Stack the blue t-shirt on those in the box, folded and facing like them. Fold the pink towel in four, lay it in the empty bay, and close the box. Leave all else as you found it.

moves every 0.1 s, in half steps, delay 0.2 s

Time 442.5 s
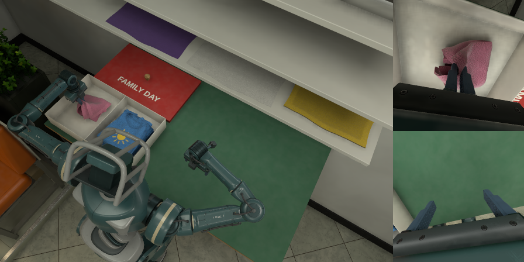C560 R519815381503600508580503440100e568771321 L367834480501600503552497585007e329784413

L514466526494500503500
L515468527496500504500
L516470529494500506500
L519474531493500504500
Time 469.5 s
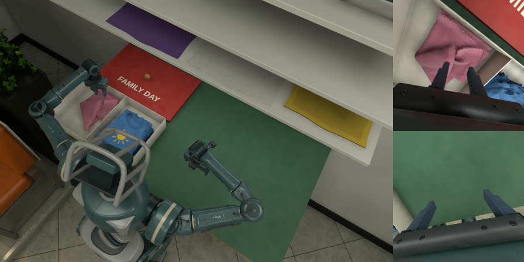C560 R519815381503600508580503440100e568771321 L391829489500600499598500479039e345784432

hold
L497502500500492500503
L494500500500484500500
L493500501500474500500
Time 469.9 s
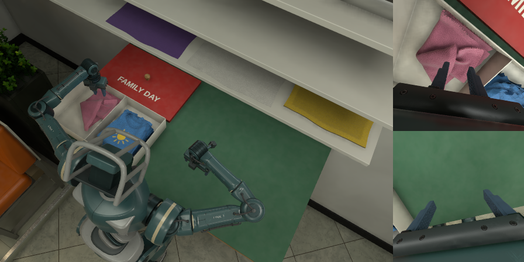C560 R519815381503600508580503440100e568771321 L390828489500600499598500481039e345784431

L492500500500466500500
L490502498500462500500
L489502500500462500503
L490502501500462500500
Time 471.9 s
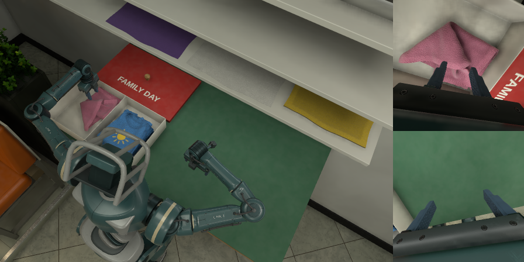C560 R519815381503600508580503440100e568770321 L380831490499600497539504592048e342784428

L494510500499462499500
L494512500499462501500
L496514501499464501500
L496520501499462501500
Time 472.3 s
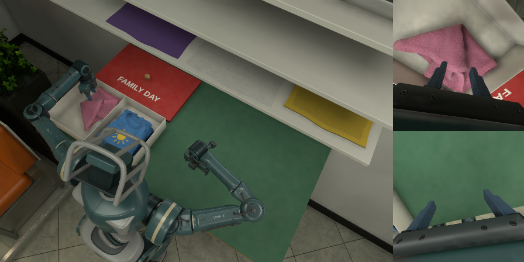C560 R519815381503600508580503440100e568770321 L378833490500600495511505599048e341785428

L497526500497464500500
L500532500497468500500
L500534500497474500500
L500526500499482499500
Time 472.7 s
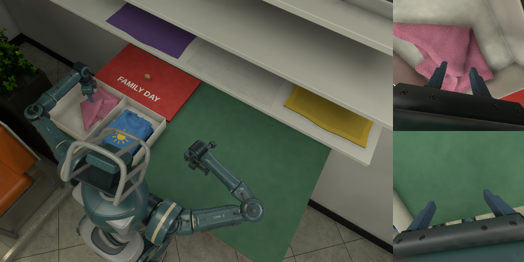C560 R519815381503600508580503440100e568770321 L378838490500600494484506598048e341785428

L500518500500488500500
hold
hold
L500500500
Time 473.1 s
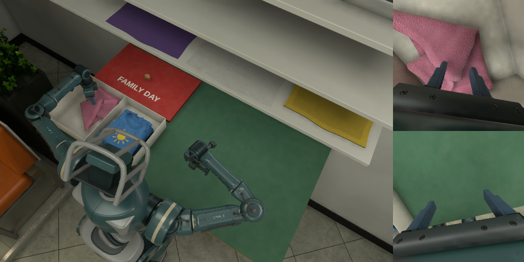C560 R519815381503600508580503440100e568770321 L378843490501600493471507596048e341786428

hold
L500502500499500499500
L500510500494500497500
L500520503492500497500
L500528503493500498500
L499528501
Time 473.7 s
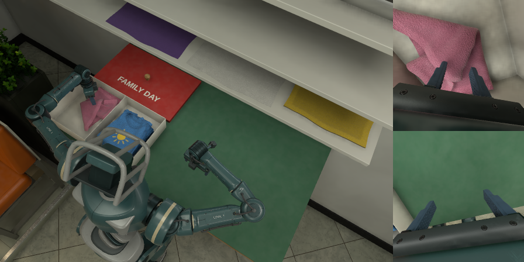C560 R519815381503600508580503440100e568770321 L378844490502600491472509595048e342787428

L500522500
L500516500
L500508500
L500502500500500500497
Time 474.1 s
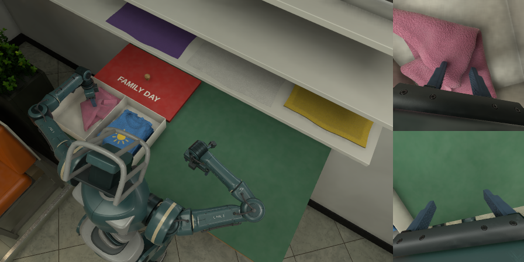C560 R519815381503600508580503440100e568770321 L377850490503599488472512595048e343788430

L500500500500500500508
hold
hold
hold
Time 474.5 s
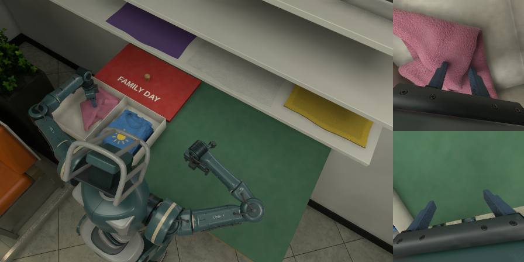C560 R519815381503600508580503440100e568770321 L378851490503599488472512595046e343788430

hold
L500500500500500500493
hold
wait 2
L500500500500500500493
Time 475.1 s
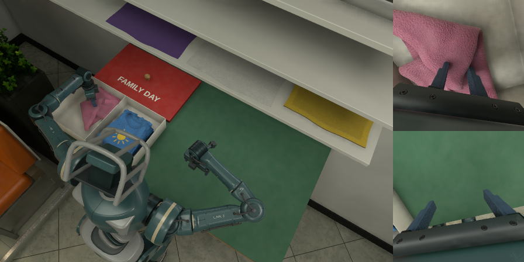C560 R519815381503600508580503440100e568770321 L378850490503599488472512595039e343788430

L501502499
hold
hold
L500500500500500500494
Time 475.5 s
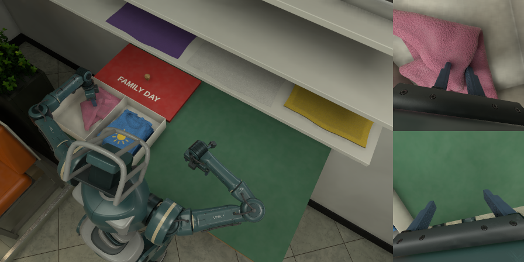C560 R519815381503600508580503440100e568770321 L378851490503599488472512595032e343788430

hold
hold
hold
L500502500500500500493
hold
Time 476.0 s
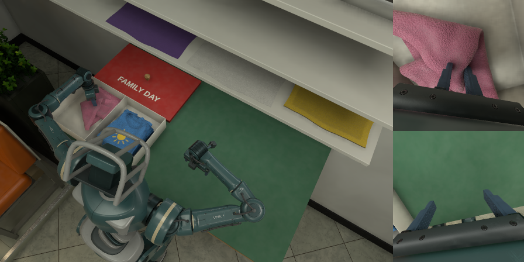C560 R519815381503600508580503440100e568770321 L378851490503599488472512595026e343788430

hold
hold
L500500500500500500493
hold
L500502500
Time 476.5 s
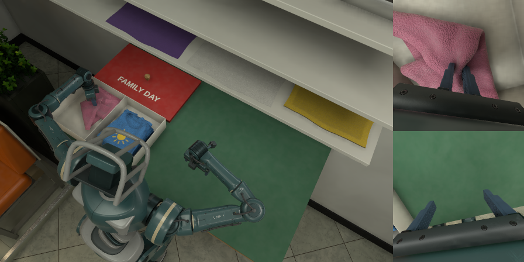C560 R519815381503600508580503440100e568770321 L378851490503599488472513595019e343788430

hold
L500502500500500500495
hold
L499502499500500500495
L499502499500500500495
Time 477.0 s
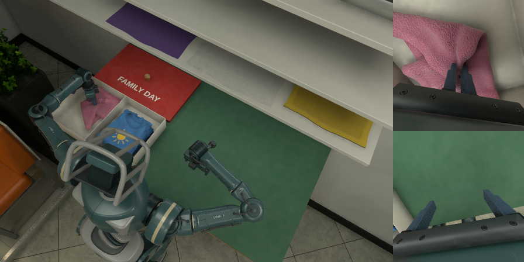C560 R519815381503600508580503440100e568770321 L378851490503599488472513595010e343788430

L500502500
L500502500
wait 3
L499496501501498501500
L499490504501494501500
L497484511501492501500
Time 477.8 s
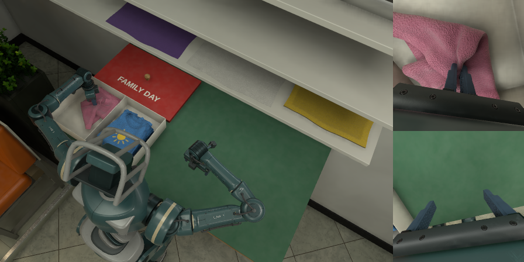C560 R519815381503600508580503440100e568770321 L378851490503599488472513595008e343788430

L497480517503488500500e503488506
L497482520503482500500e506490506
L492486524503476500500
L492492527501474501500
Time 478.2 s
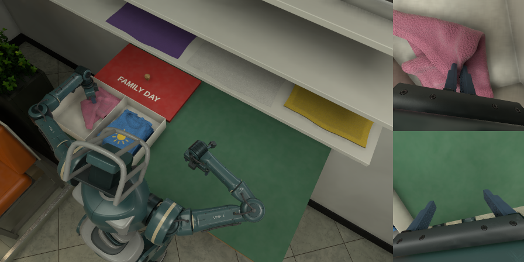C560 R519815381503600508580503440100e568771321 L377848491503599489466511593008e344787430

L492494527501474501500
L491496525501474501500
L490498527501472501500
L488502525501472501500
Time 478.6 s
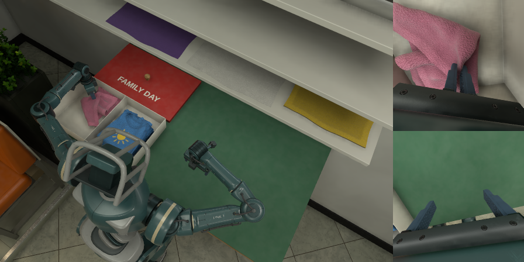C560 R519815381503600508580503440100e568771321 L376846497504599491450510586008e346787432

L490504521503474500500
L488506520503472500500
L488508517500472500500
L491512514500480500500
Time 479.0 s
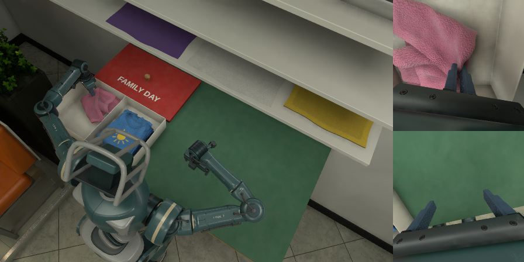C560 R519815381503600508580503440100e568771321 L374846502505600493434509575008e349788434

L493514510500486500500
L493512507500490500500
L496508504
hold
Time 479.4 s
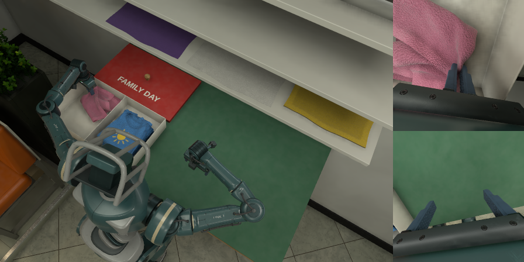C560 R519815381503600508580503440100e568771321 L371848505506600494423509564008e350788436

L500502500501498501500
hold
hold
L499500501500500500506
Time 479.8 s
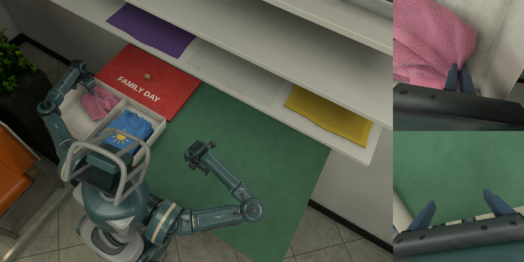C560 R519815381503600508580503440100e568771321 L371849506506600495422508562008e351789436

hold
L500500500499500499510
L500502500500500500505
L500502500500500500504
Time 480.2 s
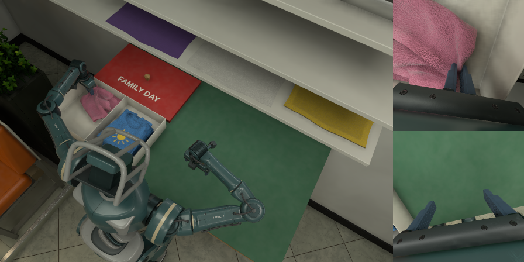C560 R519815381503600508580503440100e568771321 L371849506506600495422508562009e351789436

L499500501
L496498504500500503514
L489492508504500507500
L484484510508500509500
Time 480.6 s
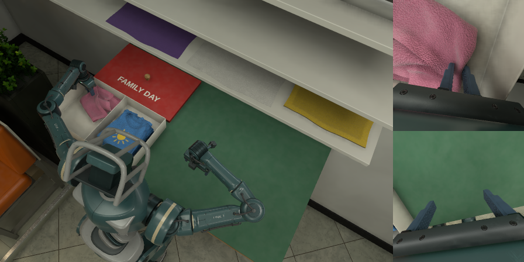C560 R519815381503600508580503440100e568771321 L371849506507600494422509562023e351789436

L486470508507500507500
L493460504506500506504
L503456500
L507454496501500501503
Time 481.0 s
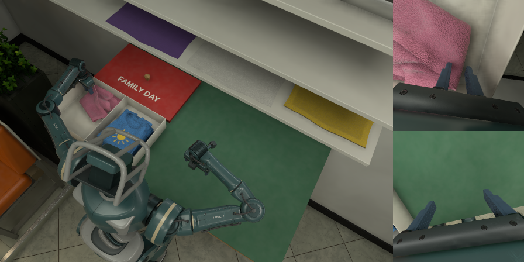C560 R519815381503600508580503440100e568771321 L368846507501600498422502562029e350788436

L513456493
L517462489500502500500
L520474489499514501500
L520482489499526501504
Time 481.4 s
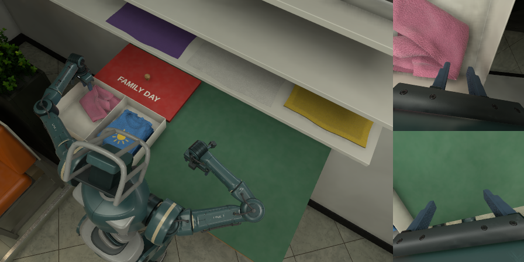C560 R519815381503600508580503440100e568771321 L369836507500600500422500562036e349785435

L521488488500534500500
L521492485500536500500
L521492485499538499500e494494497
L523494486499536499503e496494499
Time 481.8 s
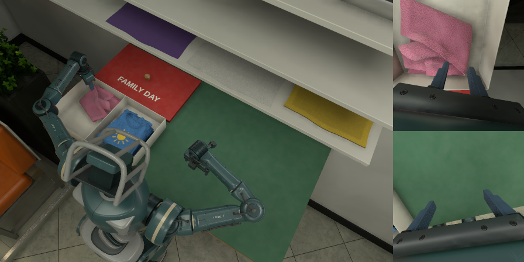C560 R519815381503600508580503440100e568771321 L374832504499600500433500574040e349785434

L523494486500536500500e497496500
L523496486500536500500e497500500
L523496486500536500500e499500499
L523498486500536500500e500500500
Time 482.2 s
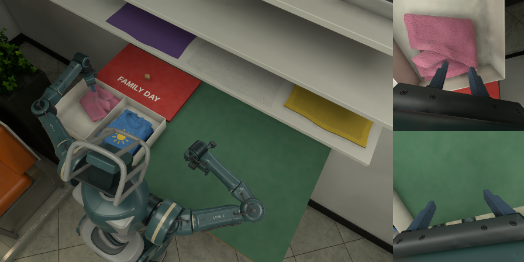C560 R519815381503600508580503440100e568771321 L379830501499600500456500590043e348784434

L521498488500536500500e500500500
L520500489500536500503e500500500
L519500488499536499500e500500500
L519502488499538499500e499500501
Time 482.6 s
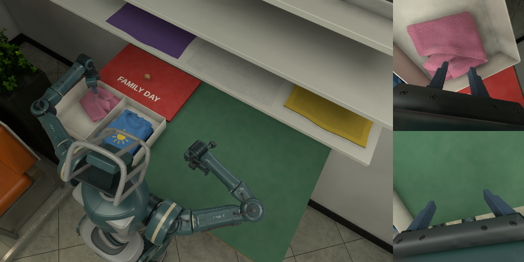C560 R519815381503600508580503440100e568771321 L383830498499600500482500598043e347784434

L517504489500536500500e499500501
L517504489500536500500
L516506488500536500500
L516506488500536500503
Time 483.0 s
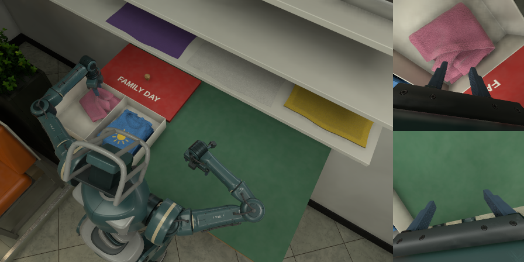C560 R519815381503600508580503440100e568771321 L387830496500600500509500600046e347784433

L513506490500532500500
L510506493500526500500
L507506496500520500500
L504504496500514500500
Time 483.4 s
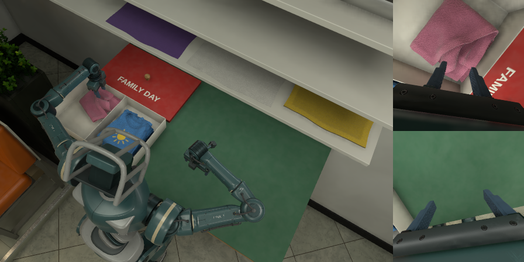C560 R519815381503600508580503440100e568771321 L391831493500600500535500594049e347784433

L503502497
hold
hold
L504504496500502500500
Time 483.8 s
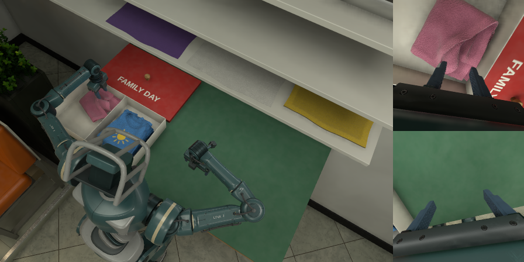C560 R519815381503600508580503440100e568771321 L392832492499600500544500590049e347784433

L509508489500504500497
L512512483500504500500
L515516480500506500496
L515522480500508500500
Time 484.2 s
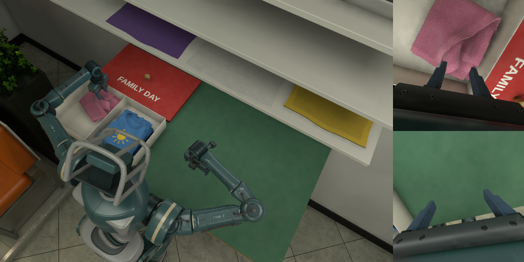C560 R519815381503600508580503440100e568771321 L393833491499600500546500589045e347785433

L512528483499508501500
L507530490499506499500
L504532496499504499500
L501534499500502500500
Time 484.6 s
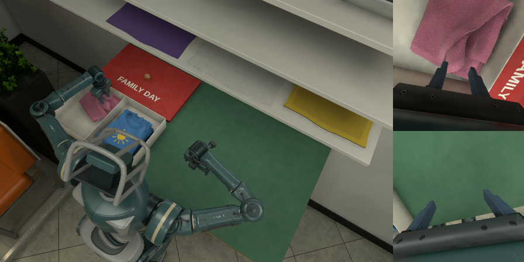C560 R519815381503600508580503440100e568771321 L396838487499600500551501586044e346785432

L500534500
L500530500
L500524500
L500520500
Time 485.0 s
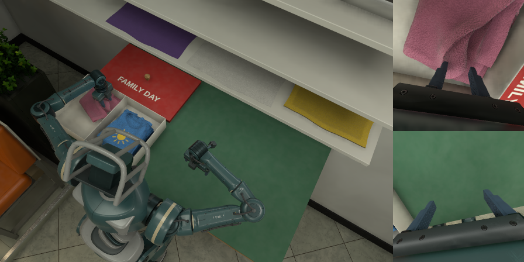C560 R519815381503600508580503440100e568771321 L396845487499600499552501585044e346787432

L500514500
hold
hold
hold
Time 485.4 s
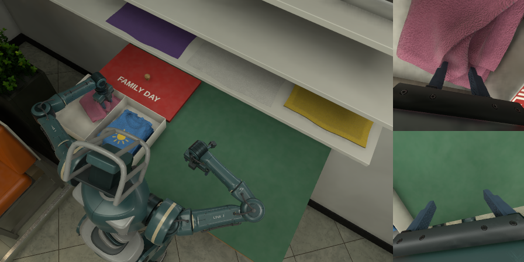C560 R519815381503600508580503440100e568771321 L396849487499600500552501585044e346788432

L500500500500500500493
L499500499
hold
hold
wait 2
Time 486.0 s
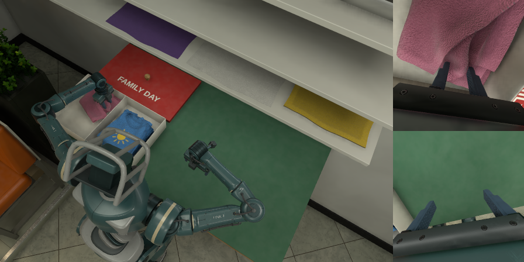C560 R519815381503600508580503440100e568771321 L396849487499600500552501585037e346788432

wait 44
L500500500500500500490
L499500499500500500490
hold
hold
L500500500500500500494
L499500499
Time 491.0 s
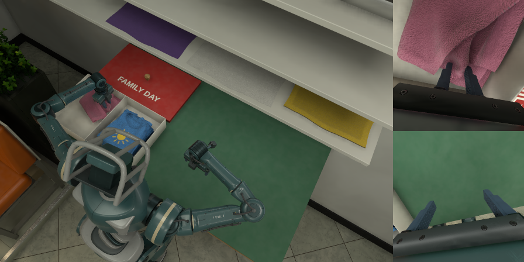C560 R519815381503600508580503440100e568771321 L396849487499600500552501585027e345788432

L499500499500500500490
L499500499
hold
hold
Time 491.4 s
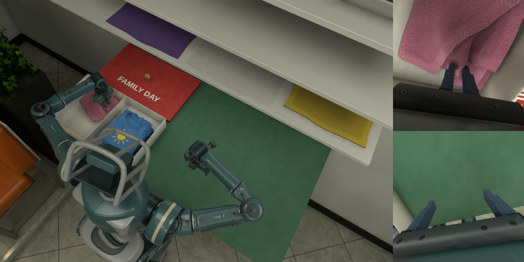C560 R519815381503600508580503440100e568771321 L395849486499600500552501586014e345788432

L499500499500500500494
hold
L500500497
hold
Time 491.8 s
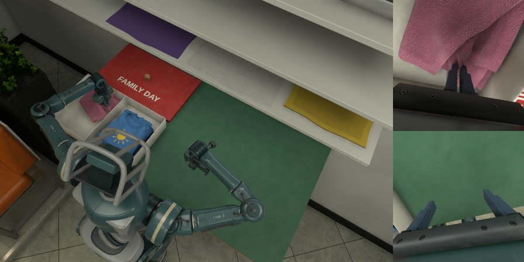C560 R519815381503600508580503440100e568771321 L395849486499600500552501585007e345788431

hold
hold
hold
L499500499
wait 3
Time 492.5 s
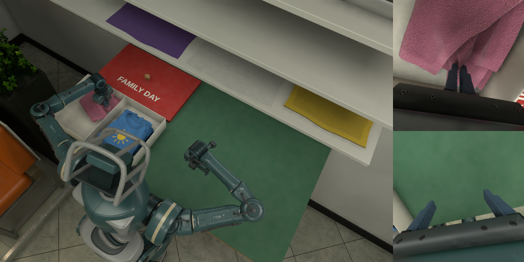C560 R519815381503600508580503440100e568771321 L395849486499600500552501585007e345788431

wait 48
L499498496501500499500
L496496490503500497500
L493494484506500497500
L495494480506500497495
L492496477506500497500
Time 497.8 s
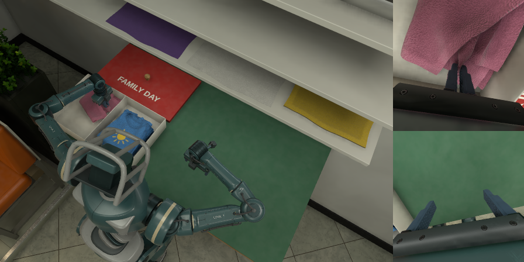C560 R519815381503600508580503440100e568771321 L395849485500600501552499586007e343787430

L491500476504500496500
L491500476504500496500
L492500477504500496500
L492502477506500497500
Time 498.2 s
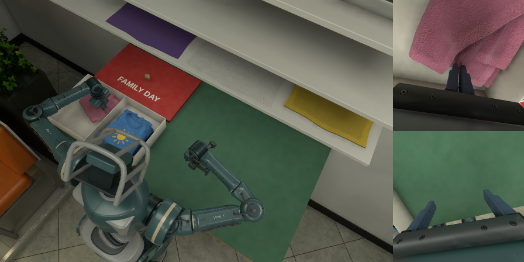C560 R519815381503600508580503440100e568771321 L393848480502600505552495585004e338786425

L493502476
L495502474503502497500
L498502474504500496500
L499502476
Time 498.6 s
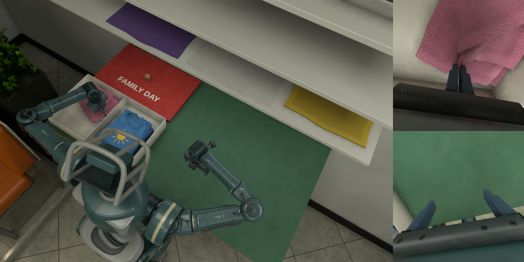C560 R519815381503600508580503440100e568771321 L391848475504600508552491585004e334785420

L500500480503500497500
L502500487
L500500492
hold
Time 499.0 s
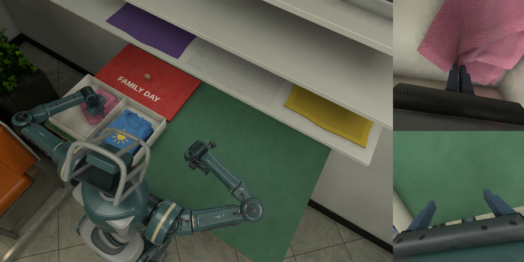C560 R519815381503600508580503440100e568771321 L391848470506599511551488585004e331784416

hold
hold
L500500500500500500510
L500500500500500500503
L500500500503500500505
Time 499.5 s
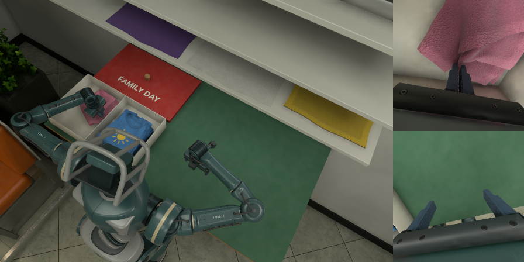C560 R519815381503600508580503440100e568771321 L391848469507599511551487585004e331783415

hold
L499500499500500500500
hold
L500500500
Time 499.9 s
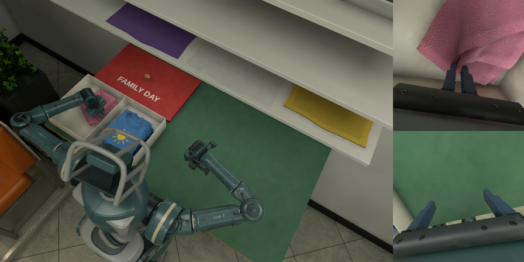C560 R519815381503600508580503440100e568771321 L391848469507599512552486585013e330783415

hold
L499500499500500500508
L499500496499500501500
L495492491494500503510
L493478490491500505500
